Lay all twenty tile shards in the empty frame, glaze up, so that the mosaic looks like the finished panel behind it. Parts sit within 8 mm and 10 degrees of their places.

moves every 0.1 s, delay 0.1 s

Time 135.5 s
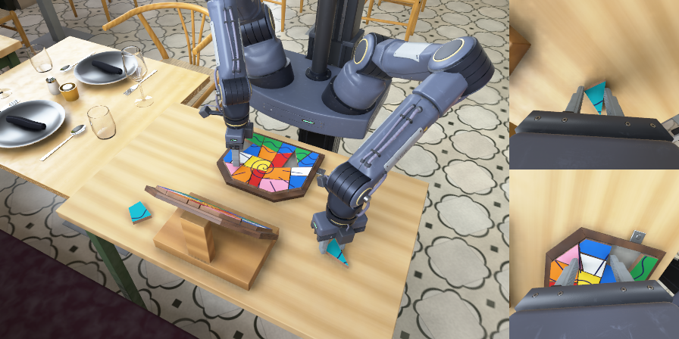C546 R482695444500600500512500599068e472570486 L540698368499600500597501525037e594599408

hold
hold
R500498501 L500496501
R500494501 L500490502
R498488501500499500500 L499483503500498499500
R494485500500498500500 L498478506500496499500
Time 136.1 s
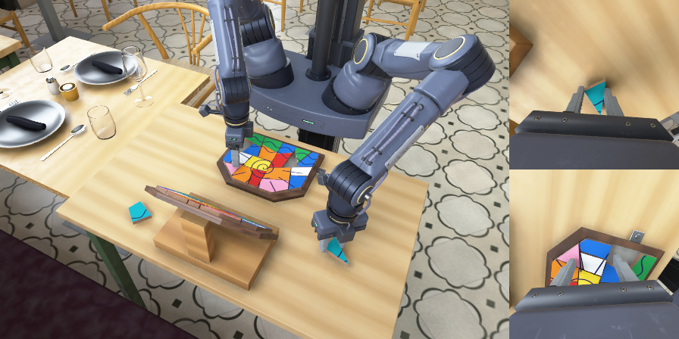C546 R482694444500600500511500599071e472570486 L540696368499600501597501525037e594598408

R483486496500496500500 L495479514500488500500
R468490491500494500500 L493484525500477500500
R453494486500491500500 L490491536500466500500
R445497480500488500500 L487496544500458500500e491478514
R443499474500487500500 L487498547500455499500e488479514
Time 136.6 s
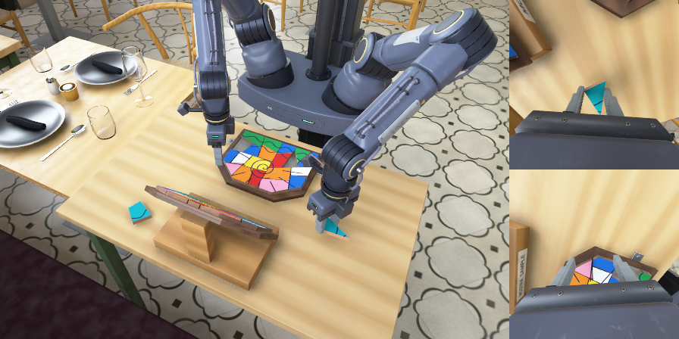C546 R466688440500600500500500600071e465570491 L536688379499600500580501560037e593588414

R443500469500487500500 L487499548500453499500
R445500465499487500500 L487499548500453500500
R448500461499486500500 L487499549501452500500
R453500458500486500500 L487499549501453500500
R457502455500487500500 L487499548500453500500
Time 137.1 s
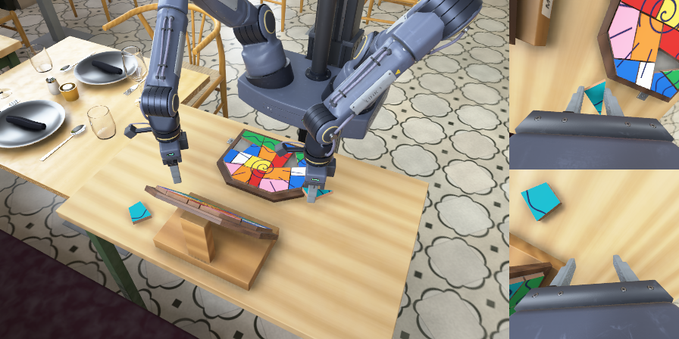C546 R437688422500600500476500597071e450583486 L530688404500600500508500600037e585577423

R462505455499488501500 L487500548500453500500
R469509459499490501500 L487500547500454500500
R478511465499492501500 L488502545501457500500
R485510473499494500500 L490504539501462500500
R491506483499496500500 L493505530500470500500
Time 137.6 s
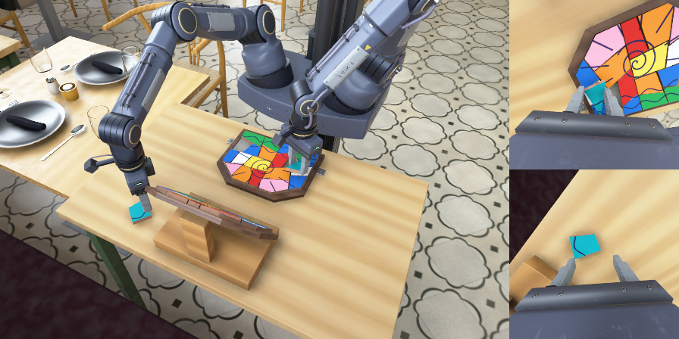C546 R421692403500600501460499592071e446606472 L524689426500600500440501580037e572568433

R496504491 L494505523500477500500
R499501496500499501500 L496503515500485500500
L498502508500492500500
R501499500 L500501504
hold
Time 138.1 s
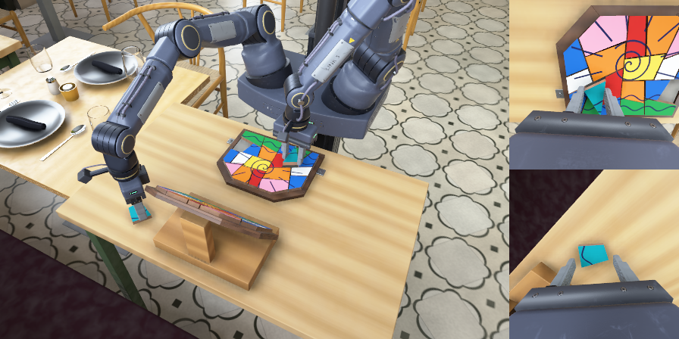C546 R418694398500600500456500590071e447615468 L521691436501600500415501553037e564566438

hold
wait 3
R502499501 L501499500
hold
hold
L501500501
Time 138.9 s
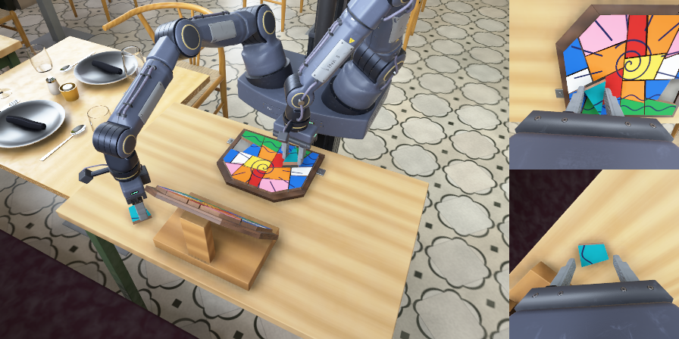C546 R418694398500600500456500590071e447614468 L521691437500600500415501553037e564566438

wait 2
R501502501 L500502500
R501504501 L500505500
R500507501 L500507500
R500507501 L500507501
R501506501 L500506501500499501500
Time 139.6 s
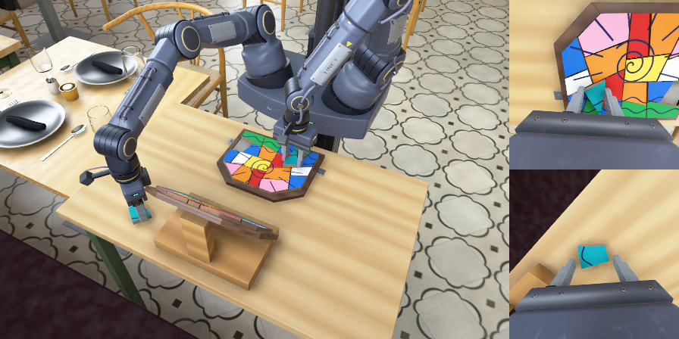C546 R418696398500600500456500590071e447615468 L521693436501600500415501553037e562568437

R501504501 L500504501
L501501500500500500500
hold
hold
L500500501
R501499501499500500460 L500500501500500500516
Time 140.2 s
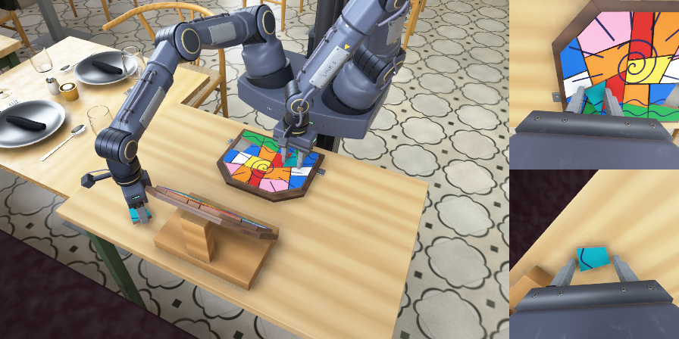C546 R418698398500600500456500590071e447616467 L521695436500600500415500553037e560568437

R501499501499500500460 Le502502496
R500499501500500500460
hold
R501499501500500500460
R501499501500500500490
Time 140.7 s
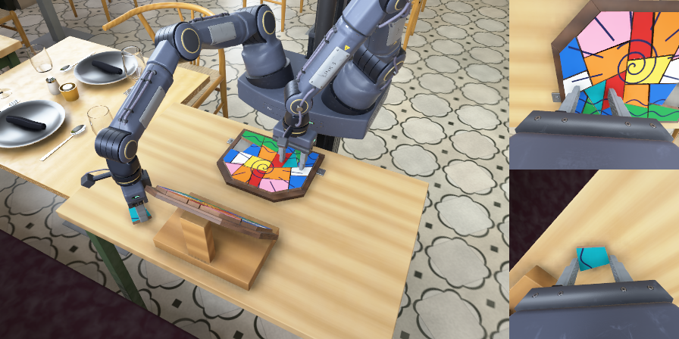C546 R418698398500600500456500590058e447616468 L521695436500600500415500553053e560569436

R501498501500500500490 L501498501
R501493501500500500490 L501493501
R501487501 L501487500
R503480505500497500500 L504481498
R507478510500492500500e496477513 L510476495
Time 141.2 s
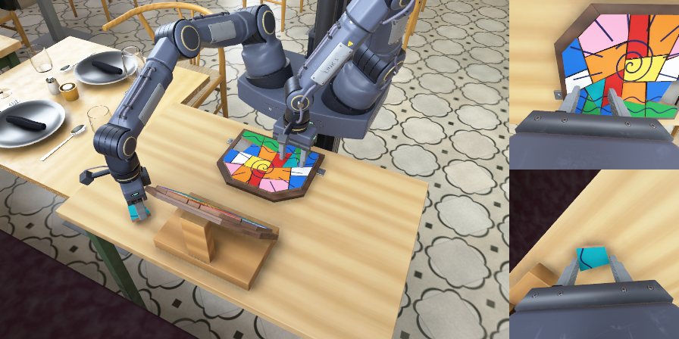C546 R418695398500600500456500590058e447615468 L521692436500600500415500553053e563568437

R516481522500483500500e492464522 L522476487
R525487535500473500500 L533477478
R535493546500465500500 L544480470
R541497551500459500500 L551481465
R546500554501456499500 L554483463
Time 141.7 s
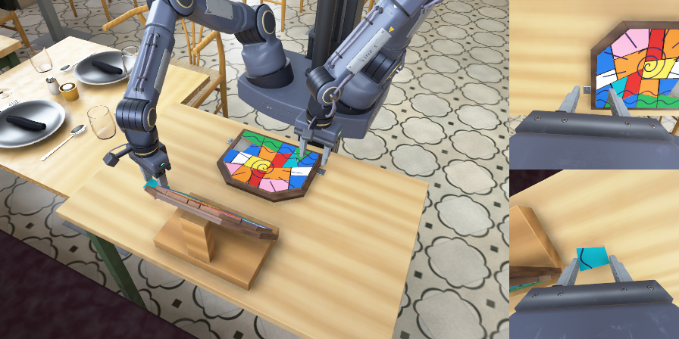C546 R431688414499600499421500562058e444595480 L537680425500600500415500553053e582562441

R549500554501455499500 L553483463
R551500553501454500500e500475530 L549484467
R554500552501453500500 L543486471
R555501550501454499500 L533489478
R553501546501456499500 L523492484
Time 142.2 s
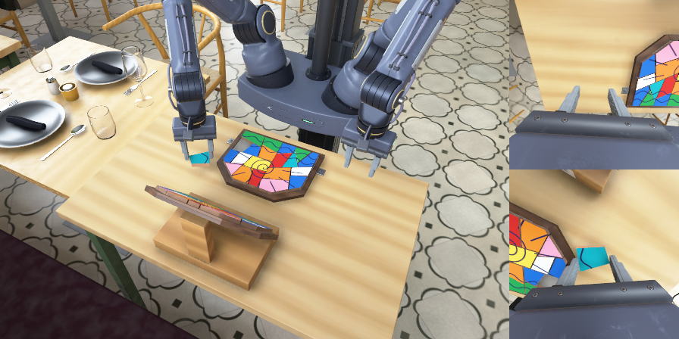C546 R454688438499600499400499492058e445579497 L560673409500600500415500552053e599560450

R550503541500459500500 L515495490
R544505535500465500500 L508497495
R533505526501474499500
R524505518501481499500
R515503511500489500500
